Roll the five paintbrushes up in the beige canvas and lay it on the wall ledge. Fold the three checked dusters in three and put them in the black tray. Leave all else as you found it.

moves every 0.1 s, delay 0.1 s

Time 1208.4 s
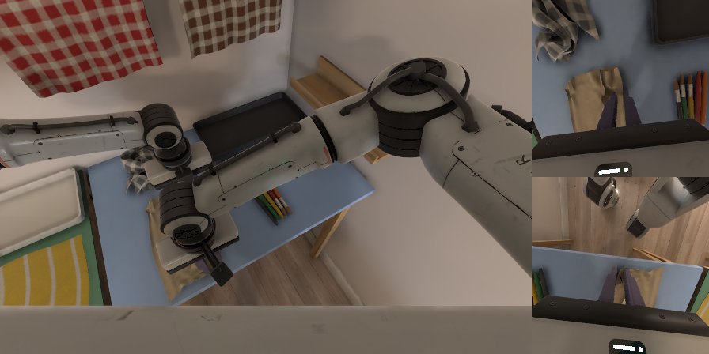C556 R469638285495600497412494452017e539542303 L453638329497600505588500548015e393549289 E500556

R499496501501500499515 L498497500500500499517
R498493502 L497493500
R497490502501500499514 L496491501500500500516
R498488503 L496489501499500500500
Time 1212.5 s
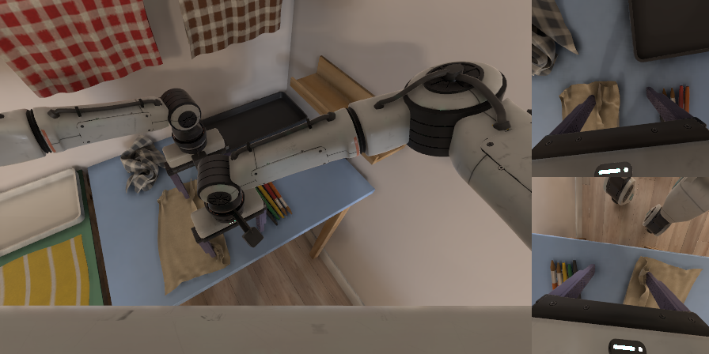C556 R482641301500600500412500452108e551544305 L460641340500600500588500548120e403552295 E500556

R508500505500500500489e505496501 L508500504500500500473
R507500504 L507501504
R507500504500500500488 L506501504500500500487
R507500504 L506500504
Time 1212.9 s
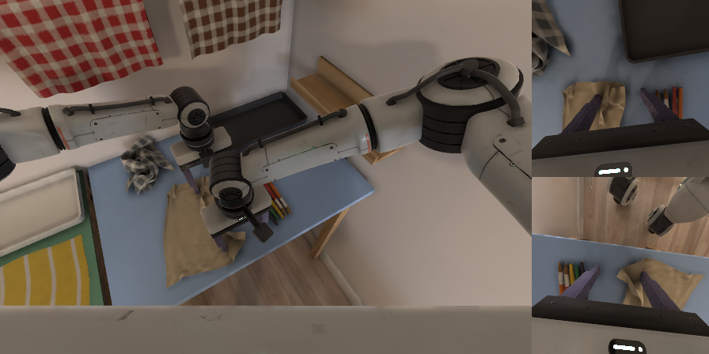C556 R486641303500600500412500452085e554543305 L463641342500600500588500548083e407553297 E500556

R506500504500500499488 L506500503501500500488
R506500504 L506500503
R506500504500500500488 L506500504500500500487
R507500503 L506500504
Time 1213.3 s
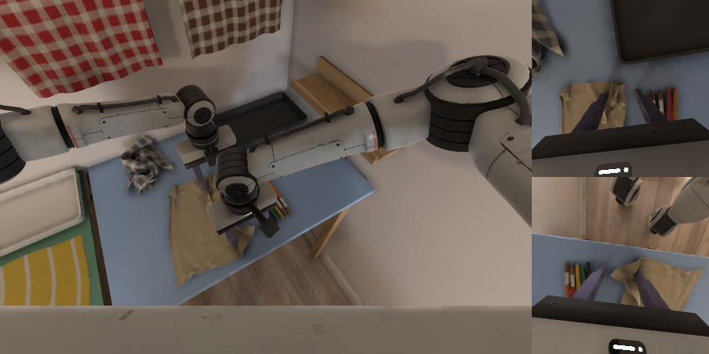C556 R489641305500600500412501452061e557543306 L466641344500600500588500548059e409553298 E500556

R507500503500500500490 L506500503500500500488
R506500504500500500490 L506500503
R506500504500500500490 L506500504500500499488
R506500504500500500490 L506500504
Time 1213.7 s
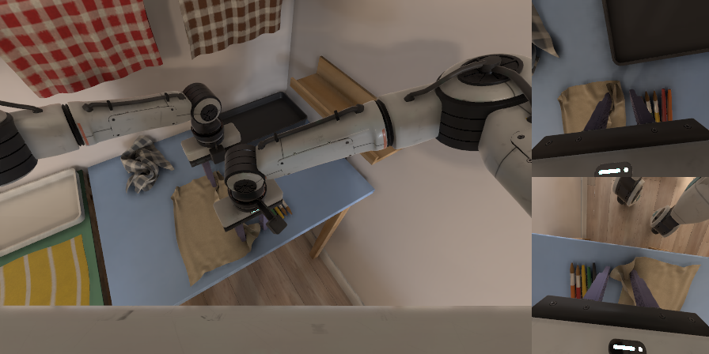C556 R491641306500600500412500452048e560543306 L468641345500600500588500548034e412553299 E500556

R506500503500500500490 L506500504500500500487
R506500503500500500490 L505500503
R505500503500500500490 L504500503
R503500502500500500490 L504500502
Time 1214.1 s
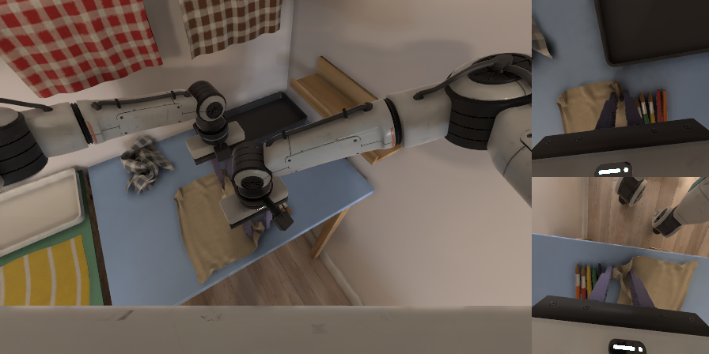C556 R494641308500600500412500452029e562542306 L471641347500600500588500548018e415554300 E500556

R502500501500500500494 L503500501
hold
hold
hold
